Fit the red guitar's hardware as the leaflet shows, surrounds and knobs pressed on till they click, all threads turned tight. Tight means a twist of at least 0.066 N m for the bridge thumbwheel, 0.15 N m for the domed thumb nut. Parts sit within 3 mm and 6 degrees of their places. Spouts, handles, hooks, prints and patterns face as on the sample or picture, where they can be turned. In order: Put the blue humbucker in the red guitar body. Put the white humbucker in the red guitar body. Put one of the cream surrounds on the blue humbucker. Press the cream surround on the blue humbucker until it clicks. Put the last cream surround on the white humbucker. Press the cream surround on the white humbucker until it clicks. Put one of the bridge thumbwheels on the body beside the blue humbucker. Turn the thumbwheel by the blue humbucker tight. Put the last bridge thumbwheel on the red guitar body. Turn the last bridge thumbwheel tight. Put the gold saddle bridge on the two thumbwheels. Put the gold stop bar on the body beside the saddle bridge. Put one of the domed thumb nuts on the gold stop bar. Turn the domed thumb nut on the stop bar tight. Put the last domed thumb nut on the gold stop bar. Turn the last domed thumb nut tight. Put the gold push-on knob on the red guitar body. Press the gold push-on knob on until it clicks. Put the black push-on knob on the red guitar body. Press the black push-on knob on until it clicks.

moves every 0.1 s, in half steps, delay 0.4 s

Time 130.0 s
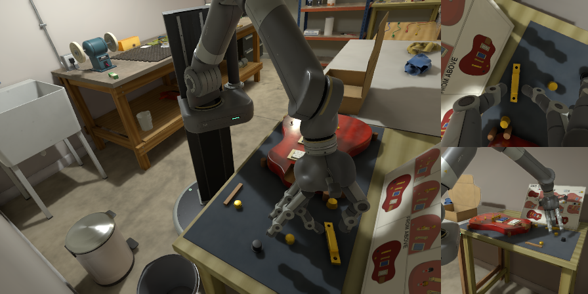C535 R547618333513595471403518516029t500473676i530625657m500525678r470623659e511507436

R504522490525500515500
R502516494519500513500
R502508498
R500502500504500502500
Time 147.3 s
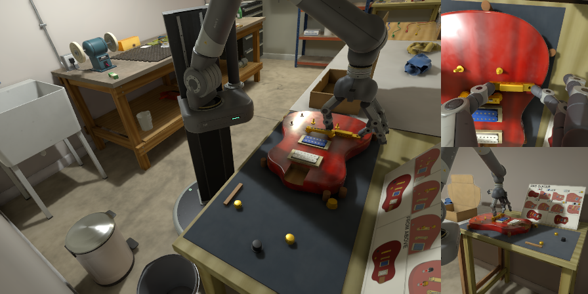C535 R591614420501600500582499443083t500445676i530616664m500551679r470616664e514498460

R500498500t500504500m500496500
R500484500500504498500t500512500m500487501
R498472500500512498500
R498476500498522496500m500488500
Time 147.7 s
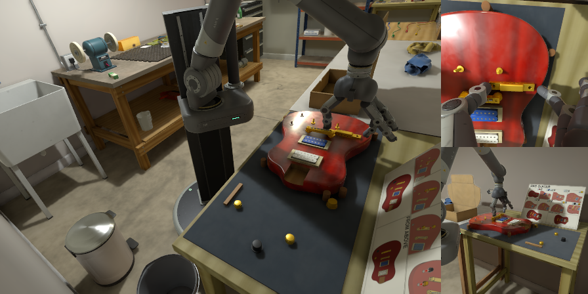C535 R591614420501600500582499443095t500440676i530625656m500558678r470624657e514498460

R500488500498530496500t500511500m500488500
R500496502498534496500t500511500m500488500
R498496500498534494500t500512500m500488500
R498494500498534494500t500512500m500487500
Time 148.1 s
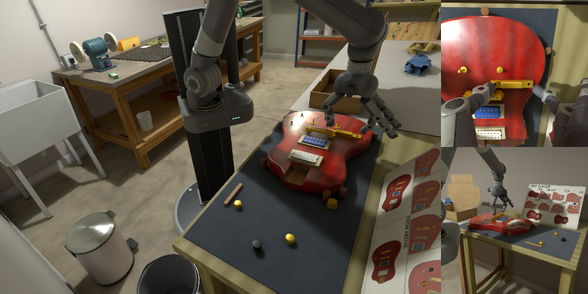C535 R591610420503600499575497433069t500451676i530625657m500544678r470624657e511496461

R498494500498532494500t500513500m500494500
R498494502500532492500t500506500m500495500
R498494502500534492500t500506500
R498494500500534494500t500505499i500498502m500491498r500499500
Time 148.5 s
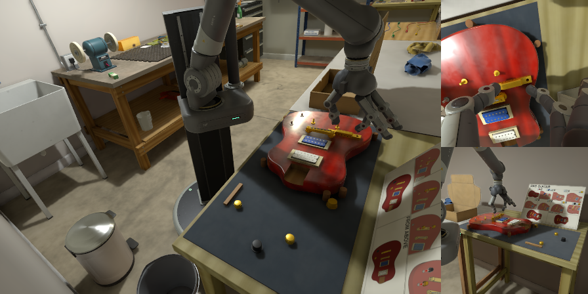C535 R591609420506600497557494418044t500463676i530625657m500530679r470624657e510495464

R500496502500532494500t500503500i500499500m500499500r500500499
R496496502500532492500m500501500r500501499
R496494500500534492500i500501499
R498494502502534492500i500505496
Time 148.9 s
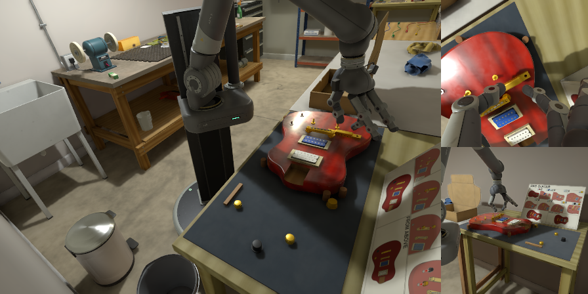C535 R591607420510599494533491406029t500471676i530625657m500524678r470624658e507493466

R498496502502532492500i500505496
R494496500502532492500i500502498
R494496502502532492500
R496498504502532492500i500501499
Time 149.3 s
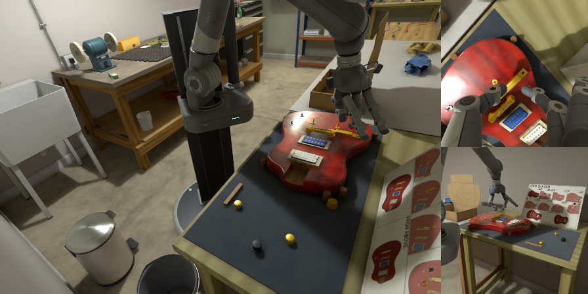C535 R591606420515599492504491400029t500472676i530624658m500525678r470625657e505492469

R496498504502532490500
R494498502504532490500i500503497
R494500502504532490500
R496502504504532492500
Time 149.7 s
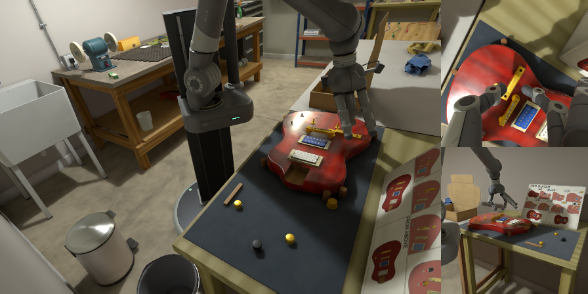C535 R590606420519598490478494403029t500472676i530623659m500525678r470625657e502491471

R494502504504532492500i500503497
R492506502504526492500
R494512502502518494500
R498510502500510496500
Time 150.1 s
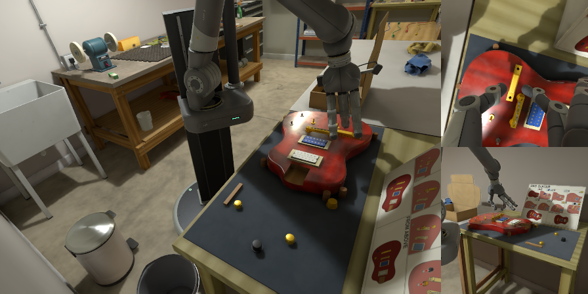C535 R589606421522597488457499410029t500472676i530622659m500525678r470625657e499490472

hold
R498500500500500500500
hold
hold
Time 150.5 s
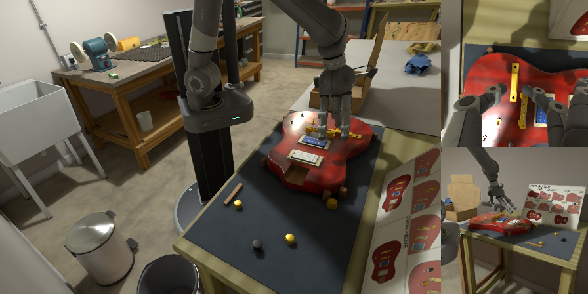C535 R588608421525596486443503418029t500473676i530622659m500525678r470625657e498489473

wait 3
R506510498503500514500
R510522496509500530500e573524483
R516532495510502537500
R514530497508502532500
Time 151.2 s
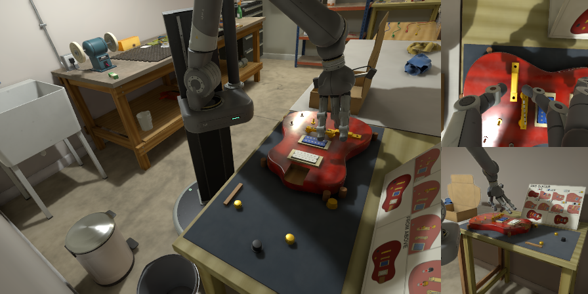C535 R587608421525596486444503418029t500473676i530622659m500525678r470625657e498489473

R506520496505500522500
R504514496503500512500
hold
R500502500
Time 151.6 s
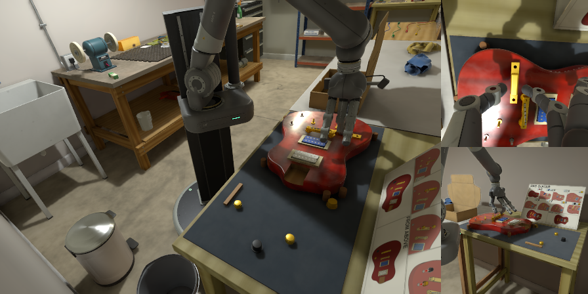C535 R590614421499600493443494418029t500473676i530622659m500525678r470625657e514496469

hold
hold
Rt500506500i500502498m500495500
hold
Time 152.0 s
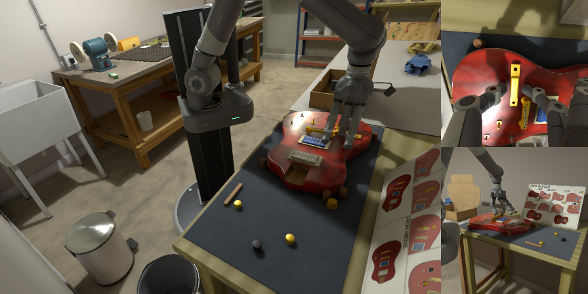C535 R590615420496600494443493418029t500473676i530622659m500525678r470625657e519498468

Rt500506500m500495500
Rt500506500i500503497m500495500
Rt500506500m500495500
Rt500506500m500495500
Rt500503499m500496498r500499501
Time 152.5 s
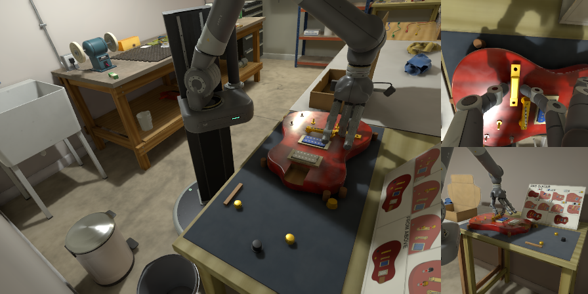C535 R590615420496600494443493418019t500478676i530621660m500521678r470625657e518498468

Rt500505497i500501499m500490495r500494505
Rt500509495i500496503m500484493r500493506
Ri500493505m500485494r500492506
Ri500493505r500492506
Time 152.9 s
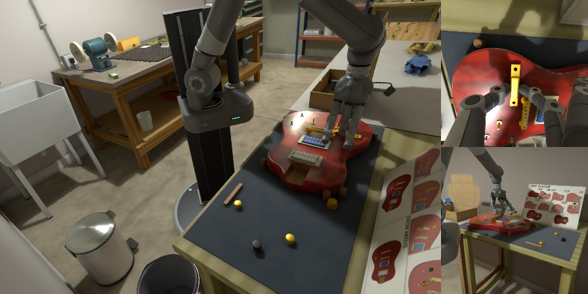C535 R590615420496600494443493418014t500481677i530621661m500519678r470624657e518498468

Rt500509497i500496503r500492506
Rr500492505
Ri500501499r500492505
Rr500492505
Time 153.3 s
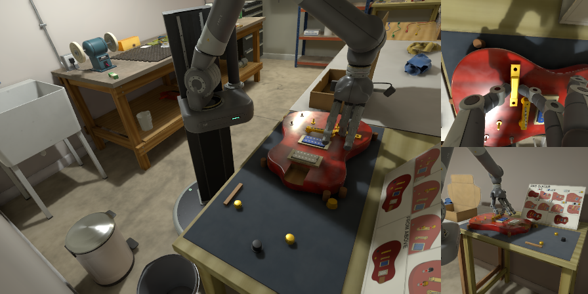C535 R590615420496600494443493418012t500482675i530608670m500517678r470614665e519498468

R498484502r500492505
R496454508r500492505
R483444529
R465460560502500498500
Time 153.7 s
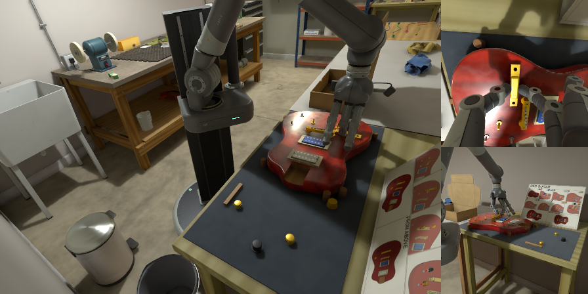C535 R590615420496600494443493418012t500482676i530606672m500517678r470606671e518498468

R458486574
R465504564502500500500
R478512541
hold
